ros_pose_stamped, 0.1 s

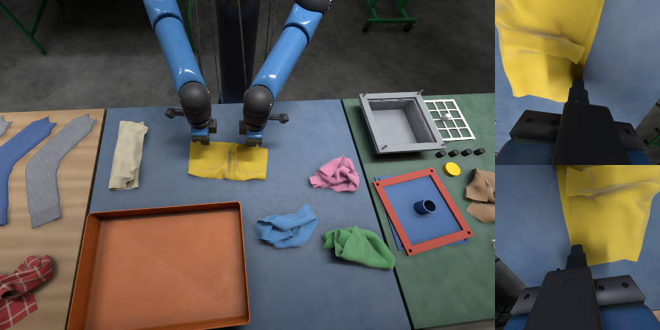R 368 -99 25, 0 0 -100, 100 -1 0, 0. L 370 63 24, 0 0 -100, -100 1 0, 0. Base. Camera 738 10 704, -39 5 -92, 0 100 6
right_pose: {position: {x: 0.3683, y: -0.0987, z: 0.0249}, orientation: {x: 0.710, y: 0.705, z: 0.001, w: 0.001}}
right_gripper: {position: 0.0000}
left_pose: {position: {x: 0.3700, y: 0.0625, z: 0.0244}, orientation: {x: -0.704, y: 0.710, z: 0.001, w: 0.001}}
left_gripper: {position: 0.0000}
base: {forward: 0.0000, left: 0.0000, turn_left: 0.000}

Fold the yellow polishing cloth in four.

right_pose: {position: {x: 0.3685, y: -0.0987, z: 0.0243}, orientation: {x: 0.710, y: 0.704, z: 0.001, w: 0.001}}
left_pose: {position: {x: 0.3701, y: 0.0625, z: 0.0232}, orientation: {x: -0.704, y: 0.710, z: 0.001, w: 0.001}}
